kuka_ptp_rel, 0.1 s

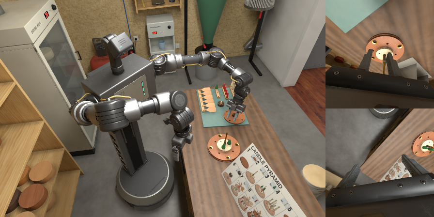R joints 124 4 -110 89 -72 34 160, 520 -44 421, 0 0 -100, -26 97 0, 110. L joints 81 62 -96 76 -70 18 15, 504 485 167, 1 -34 -94, 100 1 0, 37. Torso joints 839. Base. Camera 867 -446 1219, -53 47 -71, 72 69 -8

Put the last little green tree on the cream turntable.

L: PTP_REL {A1 -1.30, A2 3.25, A3 0.93, A4 2.42, A5 1.49, A6 -1.07, A7 3.10}
